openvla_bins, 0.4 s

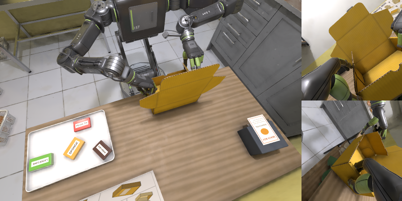R -22 -27 669, 10 71 69, 93 -32 19, 3, tips 16 47 122, 23 65 125, 6 64 122, -10 44 56, -22 42 51. L 193 -144 672, 13 82 56, -23 -52 82, 83, tips 15 2 124, 22 -96 126, 6 -96 125, -10 -40 66, -22 -39 59. Base. Camera 1447, 1 -46 -89

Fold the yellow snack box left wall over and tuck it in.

128 128 128 128 128 128 0 128 128 128 128 128 128 128 128 128 128 128 128 128 128 128 117 137 129 143 148 169 220 128 128 128 129 128 128 128 128 128 128 128 128 128 128 128 128 128 128
